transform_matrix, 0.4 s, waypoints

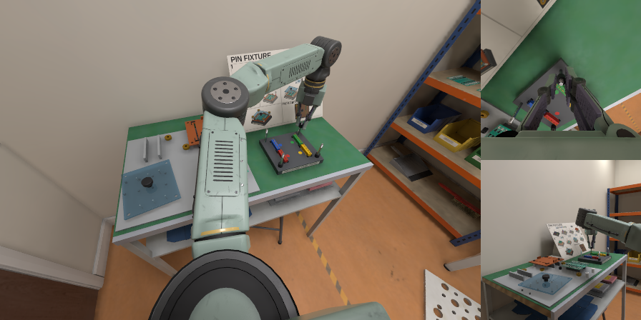R 750 -361 83, 0 0 -100, -57 -82 0, 15. Base. Camera 233 -15 503, 66 -13 -74, -19 -98 0
matrix: 0.824 -0.567 0.001 0.750 -0.567 -0.824 -0.003 -0.361 0.002 0.002 -1.000 0.083; gripper: 0.015
base: 0.000 0.000 0.000

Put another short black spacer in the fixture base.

matrix: 0.824 -0.567 0.001 0.750 -0.567 -0.824 -0.004 -0.361 0.003 0.002 -1.000 0.074; gripper: 0.011
